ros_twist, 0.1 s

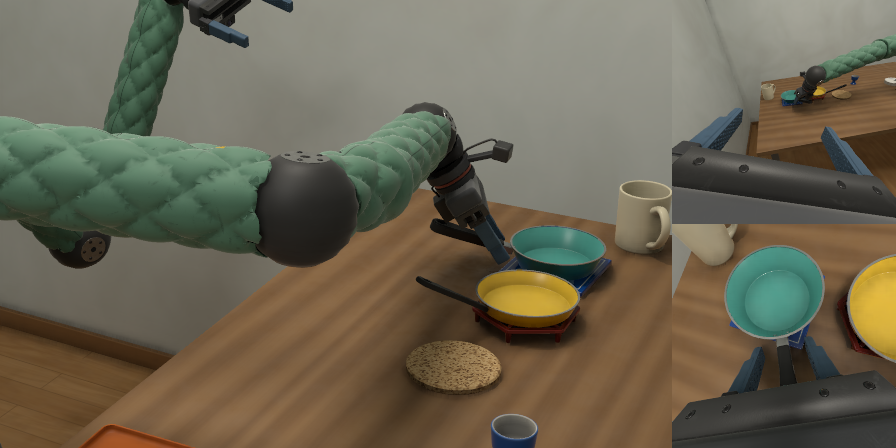R 947 -88 43, 53 -15 -84, -26 -96 0, 56. L 673 323 298, 67 -71 -23, -74 -59 -32, 110. Camera 364 -1482 729, 21 89 -40, 97 -23 0

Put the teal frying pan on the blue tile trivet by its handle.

right_twist: {linear: {x: -0.037, y: 0.009, z: 0.137}, angular: {x: 0.00, y: 0.00, z: 0.00}}
right_gripper: {position: 0.056}
left_twist: {linear: {x: 0.000, y: 0.000, z: 0.000}, angular: {x: 0.00, y: 0.00, z: 0.00}}
left_gripper: {position: 0.110}
